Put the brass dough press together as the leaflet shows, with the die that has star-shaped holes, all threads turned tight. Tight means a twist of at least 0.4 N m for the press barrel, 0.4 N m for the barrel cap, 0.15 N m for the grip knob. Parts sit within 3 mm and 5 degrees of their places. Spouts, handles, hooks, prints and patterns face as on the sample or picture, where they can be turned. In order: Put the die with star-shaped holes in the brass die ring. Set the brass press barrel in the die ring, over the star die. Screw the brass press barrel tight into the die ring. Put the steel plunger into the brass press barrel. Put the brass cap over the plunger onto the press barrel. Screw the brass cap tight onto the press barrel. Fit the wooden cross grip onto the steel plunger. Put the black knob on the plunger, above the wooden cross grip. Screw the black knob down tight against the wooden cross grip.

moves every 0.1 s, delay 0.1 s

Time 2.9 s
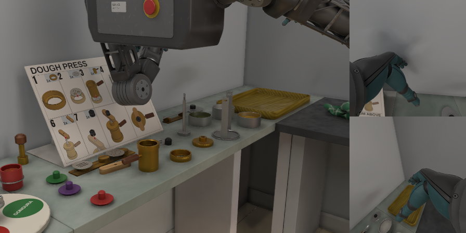C516 R605508607443569545544479587096t515488623i521606624m504606625r487607622e618515479 L478538633516586548595499469096t515512623i521394624m504394625r487393622e467562544

hold
R500500500 L503500498e496501502
L508499494e490502506
L514499489i500499500e487503509
L518500485i499502501e493501503
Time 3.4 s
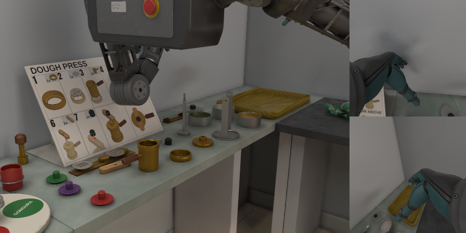C516 R605508607443569545544479587096t515488623i521606624m504606625r487607622e618515479 L481537630516586549595500469096t515512623i522391623m504394625r487393622e464563546

L519501484e503500495
L517501486e508499491
L511500491i500501500e507499493
Le504499497
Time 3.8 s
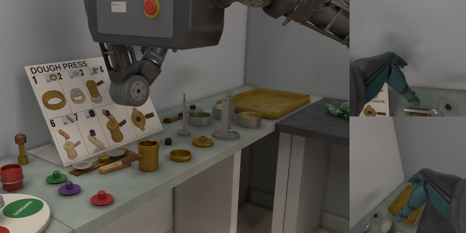C516 R605508607443569545544479587096t515488623i521606624m504606625r487607622e618515479 L488538625516586548595500469096t515512623i521395624m504394625r487393622e466563544

L501500500
hold
hold
R500498500 L500498500
R500493500e500493500 L500493500e500493500
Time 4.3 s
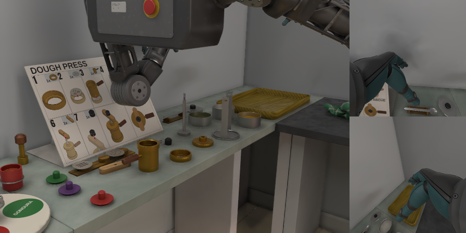C516 R605508607443569545544479587096t515488623i521606624m504606625r487607622e618515479 L488538625516586548595499469096t515512623i521399626m504394625r487393622e466563544

R500486500e500486500 L500487500e499486499
R500480500e500480500 L500480500e499480499
R500476500e500478501 L500476500e501478502
R500472500e501475502 L500472500e503477504
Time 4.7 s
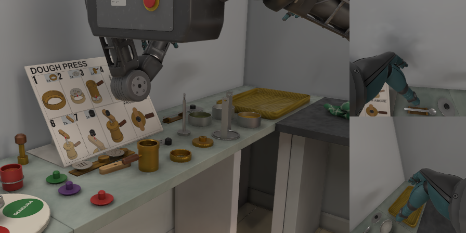C516 R605503607443569545544479587096t515488623i521606624m504606625r487607622e618510479 L488533625517586548595499469096t515512623i521399626m504394625r487393622e466558544

R500474501e501476501 L500474500e502478502
R500478500e500478500 L500477500e501478500
R500480500e500479500 L500479500e499478499
R500479500e500478500 L500479500e499478499
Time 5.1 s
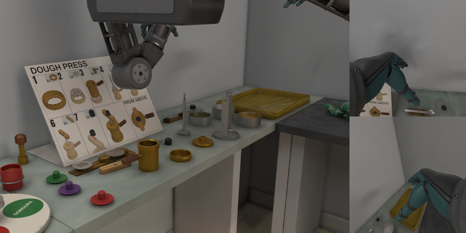C516 R605491607443569545544479587096t515488623i521606624m504606625r487607622e618498480 L488521625517586548595499469096t515512623i521399626m504394625r487393622e467546545

R500479500e500478500 L500479500e499478499
R500478500e500478500 L500478500e500478500
R500479500e500478500 L500478500e500478500
R500479500e500478500 L500479501e500478500
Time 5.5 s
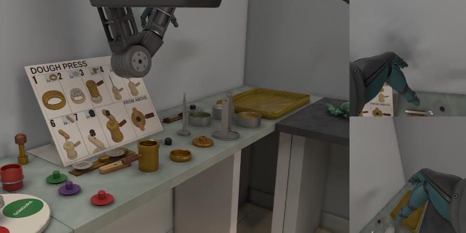C516 R605483607443569545544479587096t515488623i521606624m504606625r487607622e618491480 L488513625517586548595499469096t515512623i521399626m504394625r487393622e467539545

R500479500e500479500 L500479500e500478499
R500478500e500478500 L500478500e500478500
R500480500e500479500 L500480500e498478499
R500485500e499481498 L500485500e496480496
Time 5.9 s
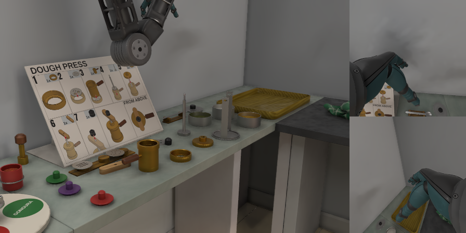C516 R605474607443569545544479587096t515488623i521606624m504606625r487607622e618482480 L488504625517586548595499469096t515512623i521399626m504394625r487393622e467530545

R500492500e499489499 L499492500e497488496
hold
L500500500
hold
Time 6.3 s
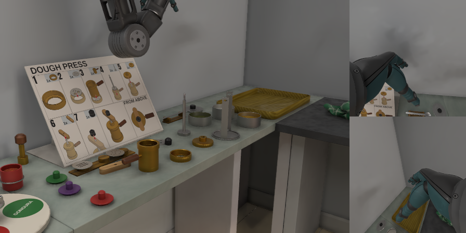C516 R605470607443569545544480587096t515488623i521606624m504606625r487607622e618477479 L488500625516586548595499469096t515512623i521399626m504394625r487393622e466525543

hold
hold
R499500500
R497501499500500502500
R494504498499499505500
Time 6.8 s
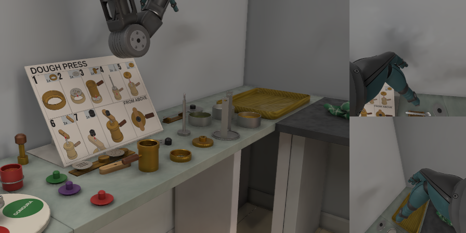C516 R604470607443569545544479587096t515488623i521606624m504606625r487607622e618477479 L488500625517586548595499469096t515512623i521399626m504394625r487393622e466525543

R490507497498499508500
R485509497498498512500
R481511496497498515500
R477512494496497518500e496509495
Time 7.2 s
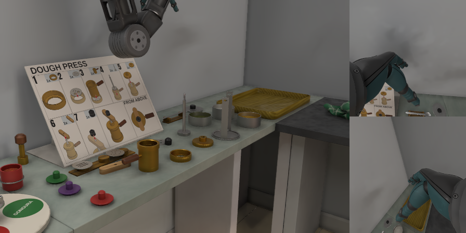C516 R599473606433561542544488589096t515488623i521606624m504606625r487607622e617480478 L488500625517586548595499469096t515512623i521399626m504394625r487393622e466525543

R474513492495497522500e496510493
R472514490494497525500e495513492
R469515488492497528500e493516491
R467513486491496531500e491517490
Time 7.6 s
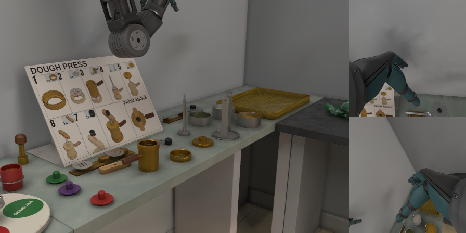C516 R588478602415540535541509591096t515488623i521606624m504606625r487607622e615485475 L488500625517586548595499469096t515512623i521399626m504394625r487393622e466525543

R467511485490496534500e490518489
R468510484489497536500e489519488
R469508482487496539500e488520486
R472506481485496542500e487520485
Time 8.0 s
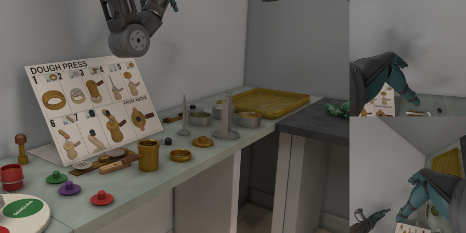C516 R574480595404499527524540588096t515488623i521606624m504606625r487607622e610493470 L488500625516586548595499469096t515512623i521399626m504394625r487393622e466524543

R475504481483496544500e485520483
R478503481482495545500e484519482
R482503480481494547500e483519480
R487504481480494548500e481519478
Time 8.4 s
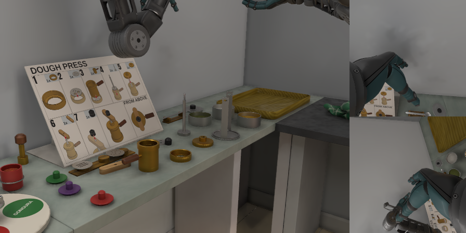C516 R564480587419448528484564575096t515488623i521606624m504606625r487607622e604501462 L488500625517586548595499469096t515512623i521399626m504394625r487393622e466525543

R492504481479494550500e480518477
R496507482478493551500e479516476
R499511483478492553500e478514475
R503514484478492554500e477513474
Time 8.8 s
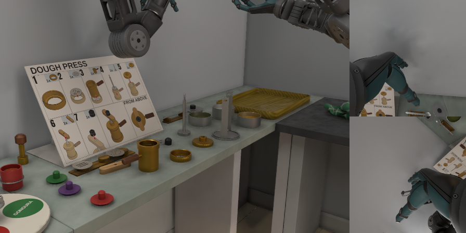C516 R563481581460419542439558554096t515488623i521606624m504606625r487607622e598506455 L488500625517586548595499469096t515512623i521399626m504394625r487393622e466525543

R505518484478491554500e477511473
R506523483479491555500e476509472
R506527483480491555500e476506472
R505532483481491556500e475505472
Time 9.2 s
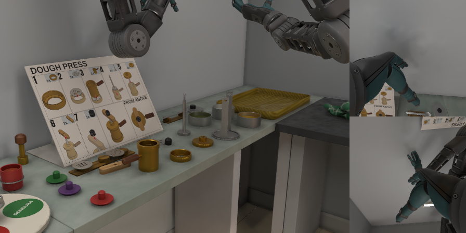C516 R567488575516428567406508532096t515488623i521606624m504606625r487607622e588511443 L488500625517586548595499469096t515512623i521399626m504394625r487393622e466525543

R503535482482491556500e475503472
R500538481484492556500e475500472
R497539479485494555500e476498472
R494540477486495554500e477496473
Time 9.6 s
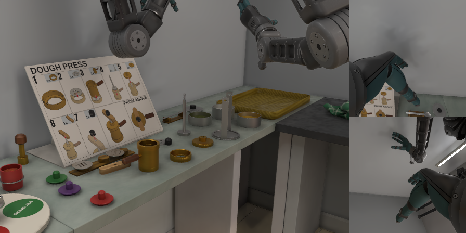C516 R570507567547483586428436527096t515488623i521606624m504606625r487607622e576512429 L488500625517586548595499469096t515512623i521399626m504394625r487393622e466524543

R490540476488496553500e477494473
R487539475490497552500e478492475
R485537475491499551500e479491476
R483534474491500549500e480490477
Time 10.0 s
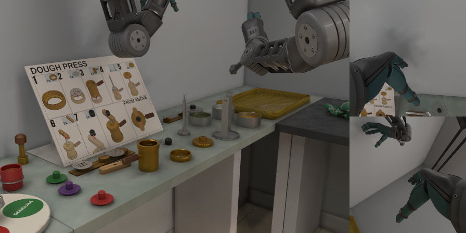C516 R566523559538528588480409537096t515488623i521606624m504606625r487607622e569509420 L488500625517586548595499469096t515512623i521399626m504394625r487393622e466524543

R481531474492501547500e481489478
R479528474493502544500e482489480
R478525475494504541500e484488481
R478522476495505539500
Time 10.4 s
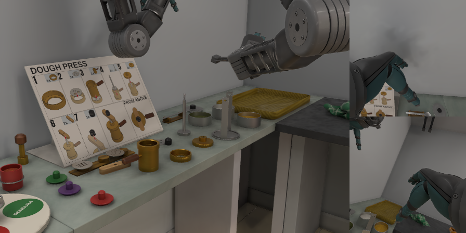C516 R556539546506556582546425548096t515488623i521606624m504606625r487607622e560504409 L488500625517586548595499469096t515512623i521399626m504394625r487393622e466525544

R479519477495505536500
R480516478495505532500
R482513480496505529500
R483511483496506526500
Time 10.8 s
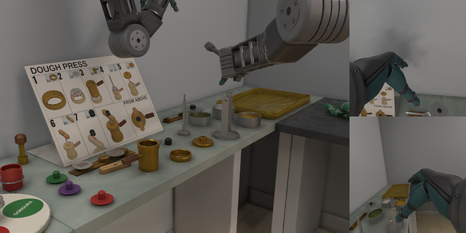C516 R546547536482559579579461547096t515488623i521606624m504606625r487607622e555499403 L488500625517586548595499469096t515512623i521399626m504394625r487393622e466524543

R485508485497505522500
R487506487497505519500
R490506489497504515500
R492504492498503512500
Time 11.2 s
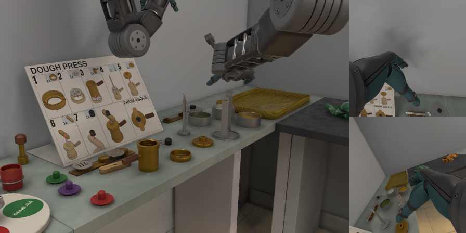C516 R540550530470555578590490542096t515488623i521606624m504606625r487607622e551495400 L488500625517586548595499469096t515512623i521399626m504394625r487393622e466524543

R494502495499502508500
R497501497499501504500
hold
R499500499500500500500
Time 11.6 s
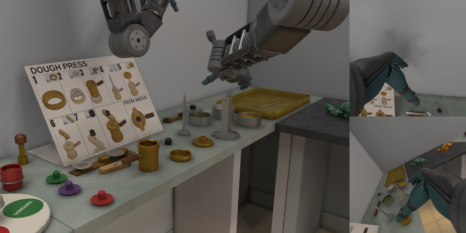C516 R538551528466553578592500540096t515488623i521606624m504606625r487607622e551494399 L488500625517586548595499469096t515512623i521399626m504394625r487393622e466524543

hold
R500500500
hold
L500501500501500501500
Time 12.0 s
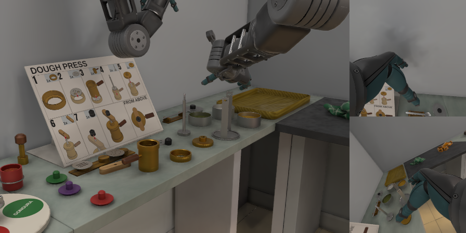C516 R538551528466553578592500540096t515488623i521606624m504606625r487607622e551494399 L488500625517586548595499469096t515512623i521399626m504394625r487393622e466524543

L501505500502500502500
L503511500505500504500
L505516499507500505500
L507523497510501506500
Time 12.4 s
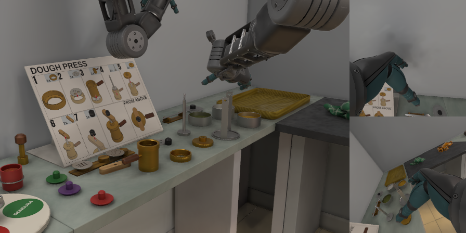C516 R538551528466553578592500540096t515488623i521606624m504606625r487607622e551494399 L488502625514585551595503469096t515512623i521399626m504394625r487393622e464525542

L510528494512503507500
L514535489513506507500e465501473
L518540482513509505500e463498469
L521546472512513503500e458494467
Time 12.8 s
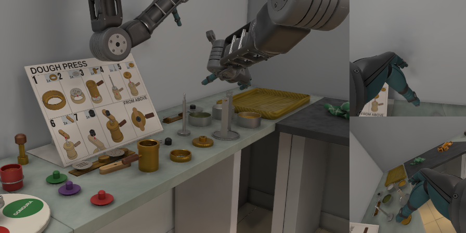C516 R538551528466553578592500540096t515488623i521606624m504606625r487607622e551494399 L493514622509575566592519466096t515512623i521399626m504394625r487393622e448526530

L523551462511517501500e455490467
L523555451508519499500e454486467
L522556440504521496500e455482468
L519554431500522493500e457479470
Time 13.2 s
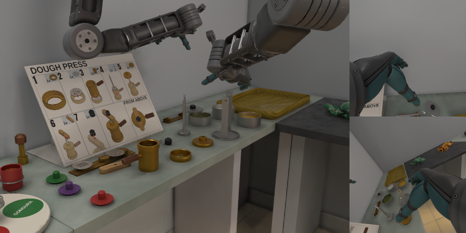C516 R538551528466553578592500540096t515488623i521606624m504606625r487607622e551494399 L504535606524565572581526448096t515512623i521399626m504394625r487393622e429520516

L515551424497522492500e459477473
L510546422494521491500e464476477
L506538424491518491500e469476481
L502530431490515492500e474479485
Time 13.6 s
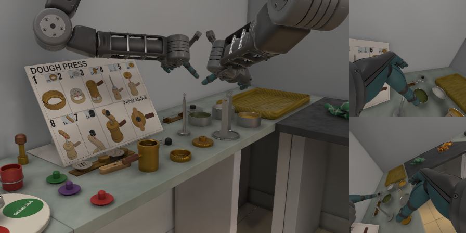C516 R538551528466553578592500540096t515488623i521606624m504606625r487607622e551494399 L510553578549564560567517427096t515512623i521399626m504394625r487393622e418513508

L499521442491512494500e480482488
L498514457493508495500e486487492
R500500500 L499507475496505497500e492492496
L500503491
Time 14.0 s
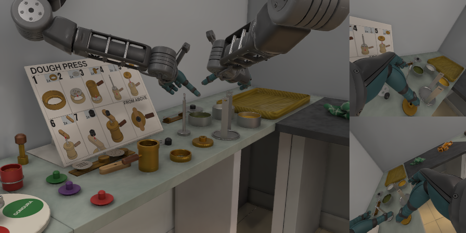C516 R538551528466553578592500540096t515488623i521606624m504606625r487607622e551494399 L511563552565564541553501415096t515512623i521399626m504394625r487393622e408505502

hold
hold
L500500500
Li499496499m500507500r500502500
Li497496498m500533494r500520501
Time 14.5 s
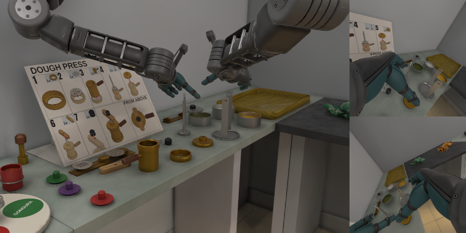C516 R538551528466553578592500540096t515488623i521606624m504606625r487607622e551494399 L511564550565564540552500415096t515512623i521398625m504396625r487394622e408505502

Li496497498m501555473r501552487
Li496498499m502549457r502561457
Li497499500m502526462r502539448
Lr502512463
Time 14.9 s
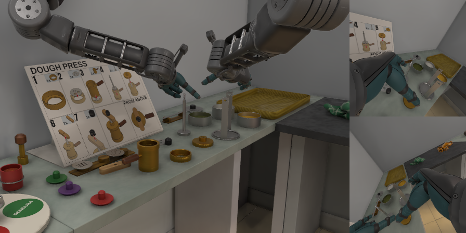C516 R538551528466553578592500540096t515488623i521606624m504606625r487607622e551494399 L511564550565564540552500415074t515512623i516394623m505453590r489456592e408505502

Lm500502493r501502488
Lm500500495r500500495
hold
Rr500499500
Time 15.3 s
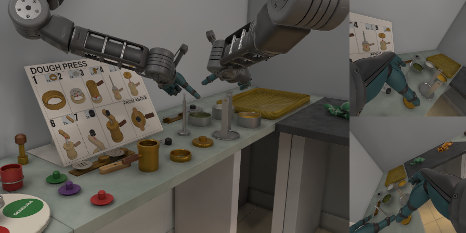C516 R538551528466553578592500540096t515488623i521606624m504606625r487607622e551494399 L511564550565564540552500415072t515512623i515394624m506457576r490460568e408505502

Ri501500500m501500500r500480501 Lm500500499
Ri502500500m502500500r501448487
Ri502500500r502438457
Rr502461448
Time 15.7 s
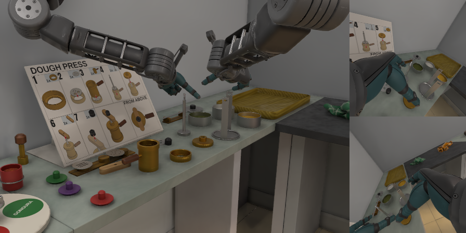C516 R538551528466553578592500540096t515488623i523605624m505606625r488565615e551494399 L511564550565564540552500415072t515512623i515394624m506456574r490460566e408505502

Rr502488463
Rr501499488
Rr500500495
hold
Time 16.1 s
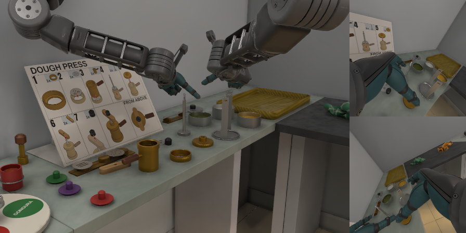C516 R538551528466553578592500540096t515488623i523606624m506606625r490540569e551494399 L511564550565564540552500415072t515512623i515394624m506456574r490460566e408505502

B500500502
B501500506
B501500511
B502500516
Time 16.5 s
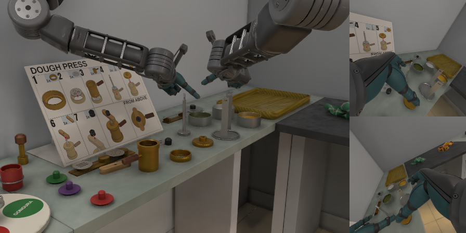C516 R537551529466553577591500541096t515488623i523606624m506606625r490540566e552494400 L511564551565564541553500415072t515512623i515394624m506456574r490460566e408505502

B502500521
B503500526
B504500530
B505500535
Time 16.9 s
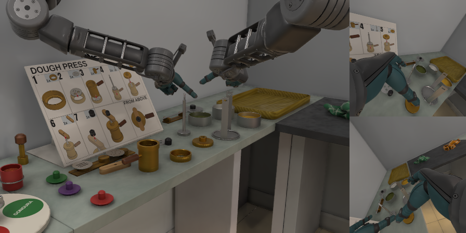C516 R536551533461553575589500546096t515488623i523606624m506606625r490540566e558494404 L508564553562564545558500419072t515512623i515394624m506456574r490460566e409505498

B506499539
B507499544
B508499547
B508499552
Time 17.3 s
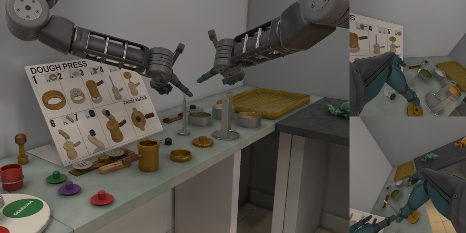C516 R532551541451553569582500558096t515488623i523606624m506606625r490540566e572494417 L502564557556564553569500427072t515512623i515394624m506456574r490460566e411505489

B510498555
B511497559
B513496563
B514495567
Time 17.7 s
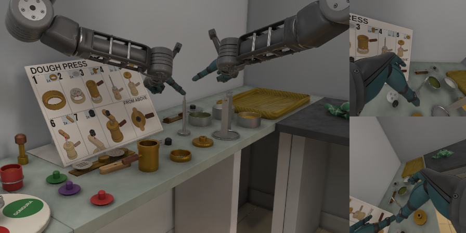C516 R528551549442553561572500569096t515488623i523606624m506606625r490540566e583494430 L496564561548564560578500438072t515512623i515394624m506456574r490460566e415505481

B515494570
B516493572
B517491575
B518489578
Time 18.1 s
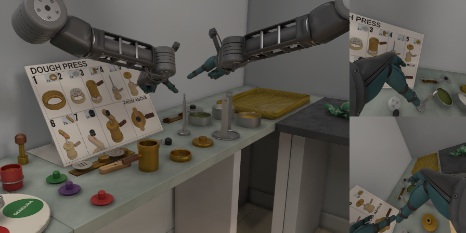C516 R521551562429553546555500584096t515488623i523606624m506606625r490540566e604494462 L487564566532564569591500457072t515512623i515394624m506456574r490460566e428505469

B519487581
B519485583
B519483585
B520482586
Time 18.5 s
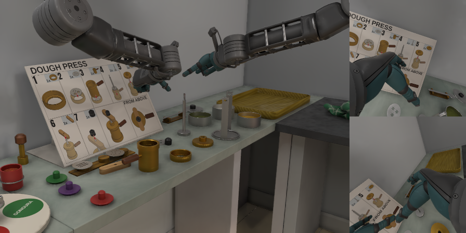C516 R515551572421553531536500593096t515488623i523606624m506606625r490540566e615494486 L481564568517564575597500477072t515512623i515394624m506456574r490460566e440505462

B520480588
B518477589
B516475590
B516474591
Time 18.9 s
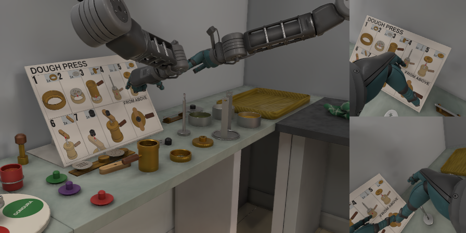C516 R507551582416553507508500600096t515488623i523606624m506606625r490540566e627494534 L475564569496564576600500506072t515512623i515394624m506456574r490460566e469505456

B515473591
B513472592
B511471592
B509470591
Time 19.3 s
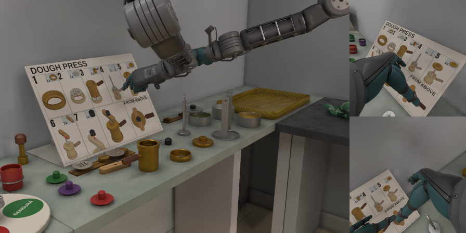C516 R500551588416553487485500599096t515488623i523606624m506606625r490540566e629494563 L472564568478564573596500529072t515512623i515394624m506456574r490460566e489505456

B506470590
B504471590
B503472590
B501472588
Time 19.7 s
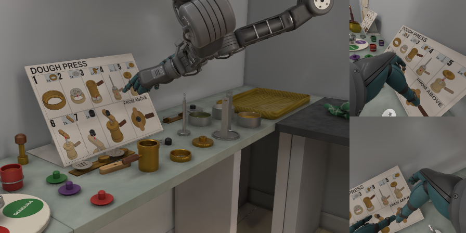C516 R494551591424553464457500590096t515488623i523606624m506606625r490540566e622494609 L473564564458564564583500555072t515512623i515394624m506456574r490460566e525505462

B499473586
B497475584
B496477583
B495478580
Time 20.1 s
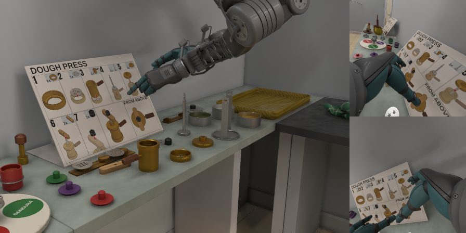C516 R491551590433553448438500579096t515488623i523606624m506606625r490540566e614494632 L476564559445564553570500572072t515512623i515394624m506456574r490460566e545505470

B494480578
B493482575
B493484573
B493486569
